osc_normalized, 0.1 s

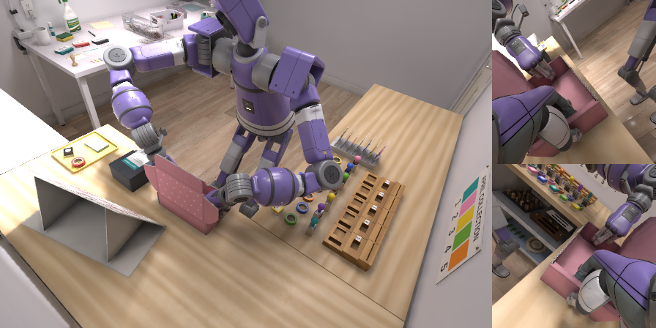R 421 -56 35, 2 -12 -99, -9 99 -12, 4, tips 15 41 122, 21 60 124, 8 59 123, -11 44 56. L 418 157 35, 1 14 -99, 4 99 14, 4, tips 17 -40 122, 24 -59 124, 10 -59 124, -10 -43 56. Base. Camera 890 503 838, -63 -36 -69, -56 82 9

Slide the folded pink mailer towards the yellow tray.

[-0.006, -0.070, 0.000, 0.000, 0.000, 0.000, 1.00, 0.000, 0.000, 0.000, 0.000, 0.000, 0.000, 0.000, 0.000, 0.000, 0.000, 0.000, 0.000, -0.002, -0.067, 0.000, 0.000, 0.000, 0.000, 1.00, 0.000, 0.000, 0.000, 0.000, 0.000, 0.000, 0.000, 0.000, 0.000, 0.000, 0.000, 0.000, 0.000, 0.000, 0.000]
